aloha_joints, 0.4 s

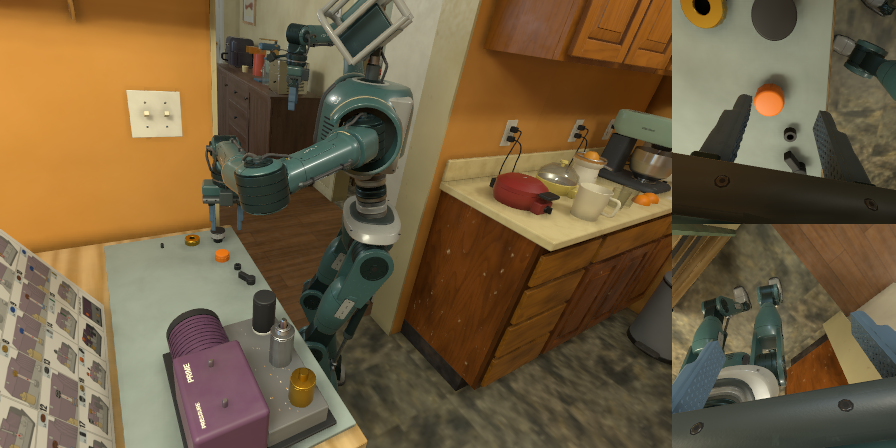R joints 0 123 35 136 -44 86 -125, 252 -243 345, 0 0 -100, 0 -100 0, 110. L joints 79 55 -91 122 79 -85 -8, 369 203 100, -1 0 -100, -97 -24 1, 55. Torso joints 464. Base. Camera 157 1067 604, -8 -88 -47, -99 1 13
[1.373, 0.957, -1.595, 2.133, 1.380, -1.481, -0.142, 0.50, -0.008, 2.154, 0.609, 2.372, -0.767, 1.503, -2.180, 1.00, 0.464, 0.000, 0.000, 0.000]

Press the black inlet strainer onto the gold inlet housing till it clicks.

[1.349, 0.732, -1.600, 1.977, 1.352, -1.470, 0.166, 0.50, -0.008, 2.154, 0.609, 2.373, -0.767, 1.502, -2.179, 1.00, 0.465, 0.000, 0.000, 0.000]
